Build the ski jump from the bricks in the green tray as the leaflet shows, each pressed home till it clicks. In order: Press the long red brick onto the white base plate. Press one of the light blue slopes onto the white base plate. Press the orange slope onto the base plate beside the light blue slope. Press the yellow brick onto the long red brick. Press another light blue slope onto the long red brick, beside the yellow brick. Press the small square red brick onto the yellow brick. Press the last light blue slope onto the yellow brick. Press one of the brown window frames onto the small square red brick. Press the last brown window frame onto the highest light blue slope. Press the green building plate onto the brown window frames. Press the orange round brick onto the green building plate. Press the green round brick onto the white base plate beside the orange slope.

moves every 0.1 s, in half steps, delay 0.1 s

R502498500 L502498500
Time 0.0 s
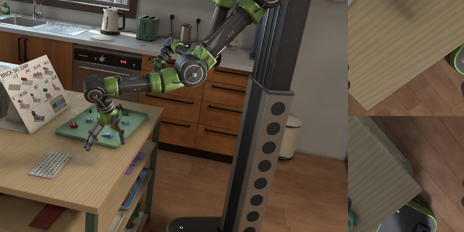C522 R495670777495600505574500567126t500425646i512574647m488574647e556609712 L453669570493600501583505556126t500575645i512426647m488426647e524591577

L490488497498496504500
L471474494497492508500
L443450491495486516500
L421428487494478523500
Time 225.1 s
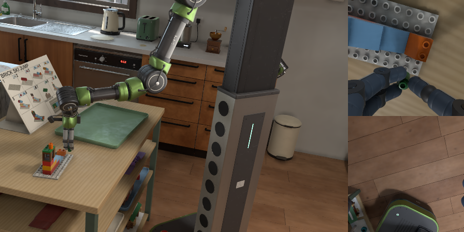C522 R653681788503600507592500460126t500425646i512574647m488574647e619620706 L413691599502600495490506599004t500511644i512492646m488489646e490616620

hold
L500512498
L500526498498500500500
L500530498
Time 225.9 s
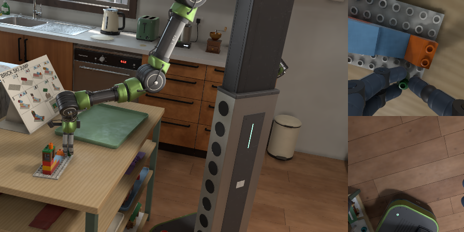C522 R653681788503600507592500460126t500425646i512574647m488574647e619620706 L412696598502600493490507599004t500511644i512492646m488489646e488616619

hold
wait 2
L500500498
hold
hold
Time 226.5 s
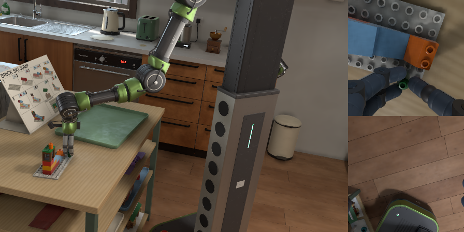C522 R653681788503600507592500460126t500425646i512574647m488574647e619620706 L412697598502600493490507599004t500511644i512492646m488489646e488616619

hold
L502498500
L502496500
L504494500
L504496500
L504502500
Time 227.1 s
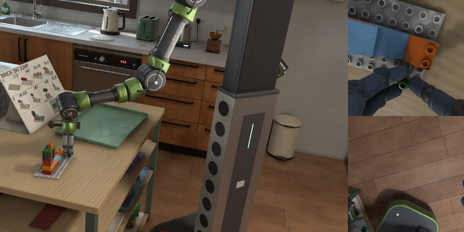C522 R653681788503600507592500460126t500425646i512574647m488574647e619620706 L412696599502600493490507599004t500511644i512492646m488489646e488616619

L504506500
hold
hold
hold
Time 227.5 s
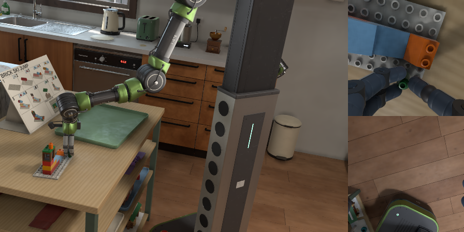C522 R653681788503600507592500460126t500425646i512574647m488574647e619620706 L413697599502600493490507599004t500511644i512492646m488489646e489616619

hold
hold
hold
L502502500
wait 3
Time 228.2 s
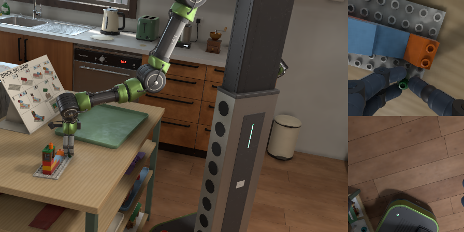C522 R653681788503600507592500460126t500425646i512574647m488574647e619620706 L413697599502600493490507599004t500511644i512492646m488489646e489616619

hold
L504500500
hold
L502502500
L502506498
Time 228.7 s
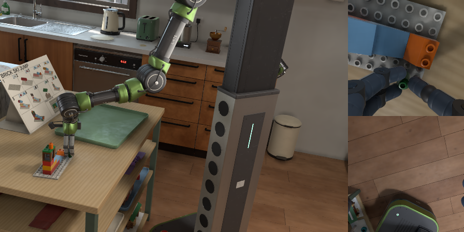C522 R653681788503600507592500460126t500425646i512574647m488574647e619620706 L413697599502600493490507599004t500511644i512492646m488489646e489616620

L500510498
L502512498
L500512500
L502512500
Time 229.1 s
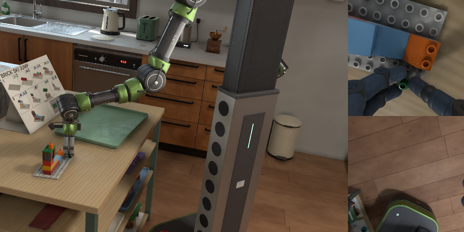C522 R653681788503600507592500460126t500425646i512574647m488574647e619620706 L413698599502600493490507599004t500511644i512492646m488489646e488616619

L502510500t500493498
L502506498
L502504498
hold
L502504500
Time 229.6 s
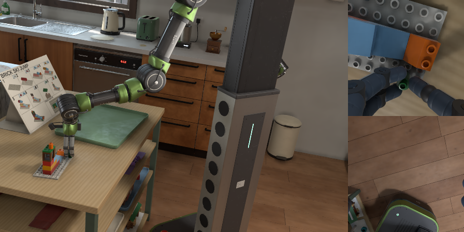C522 R653681788503600506592500460126t500425646i512574647m488574647e619620706 L413698599502600493490507599004t500511644i512492646m488489646e488616619

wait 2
L502502500t500495498i500503499m500508497
Lt500498499i500501499m500503499
Lt500501500i500499500m500499500
Lt500502500i500498500m500498500
Lt500503500i500497500m500497500
L502500498t500504500i500495500m500496500
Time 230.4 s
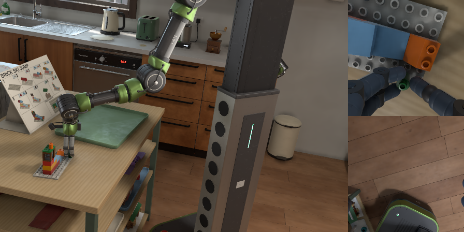C522 R653681788503600507592500460126t500425646i512574647m488574647e619620706 L413698599502600493490507599008t500513645i512490646m488486646e489616619

L500498498t500508500i500489500m500493500
Lt500506501i500488501m500493501
Lt500505501i500493501m500497501
hold
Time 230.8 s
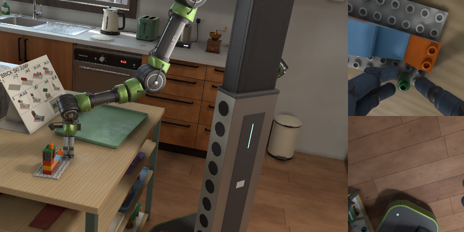C522 R653681788503600507592500460126t500425646i512574647m488574647e619620706 L413698599502600493490507599024t500520645i512480646m488480647e488616619

hold
L502476500i500501500
L502452500
L504416500501500508500
L510390501502500518500t500504500i500496500m500496500
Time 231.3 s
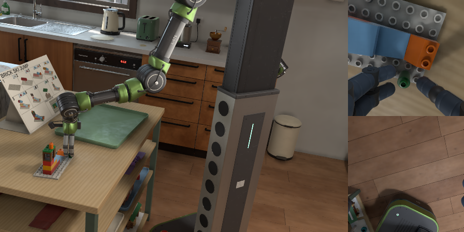C522 R653681788503600507592500460126t500425646i512574647m488574647e619620706 L413696599502600493490507599024t500521645i512480647m488480647e489616620

L526366504502500526500t500512500i500488500m500487500
L545358510503500532500t500520500i500480500m500479500
L576378520501502532500t500524500i500475500m500475500
L603410529497502530500
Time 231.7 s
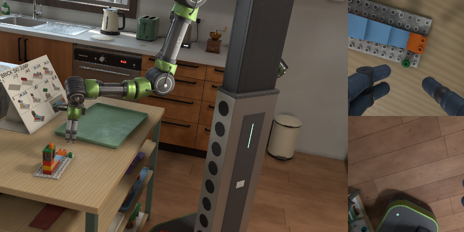C522 R653681788503600507592500460126t500425646i512574647m488574647e619620706 L415677599490599494489505599044t500531646i512471647m488470647e500619624

L615450534493502533500
L613480534491500535500
L593502528492500529500i500499500
L568512520
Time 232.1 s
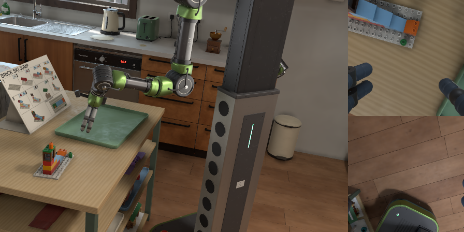C522 R653681788503600507592500460126t500425646i512574647m488574647e619620706 L433666605470595491489506599079t500548646i512452647m488452647e527621639

L539512511497500508500
hold
hold
hold
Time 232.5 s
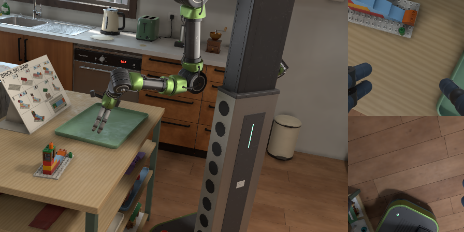C522 R653681788503600506592500460126t500425646i512574647m488574647e619620706 L439667607465593489489508599079t500549646i512452647m488452647e533619643

hold
hold
hold
hold
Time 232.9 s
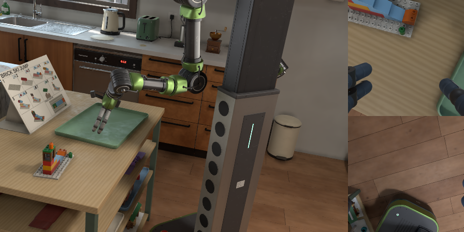C522 R653681788503600506592500460126t500425646i512574647m488574647e619620706 L439668607465593489489508599079t500549646i512452647m488452647e533619643

hold
L500500498
hold
hold
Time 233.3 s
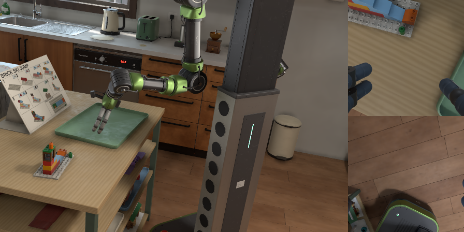C522 R653681788503600506592500460126t500425646i512574647m488574647e619620706 L439668607465593489489508599079t500549646i512452647m488452647e533619643

done
